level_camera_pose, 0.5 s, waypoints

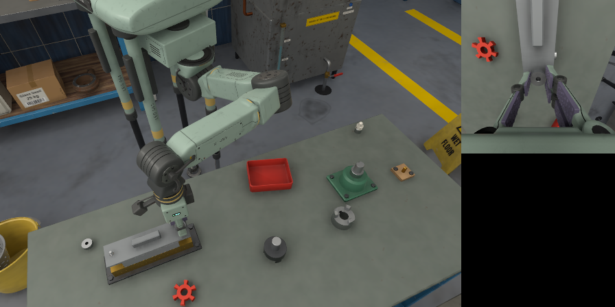R -144 712 368, 0 100 0, -36 0 93, 26. Base. Camera 1670, -2 77 64, 100 2 0
R464678342500600500464500593026 B500500500

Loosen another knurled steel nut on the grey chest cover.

R464678342500600500400500510022
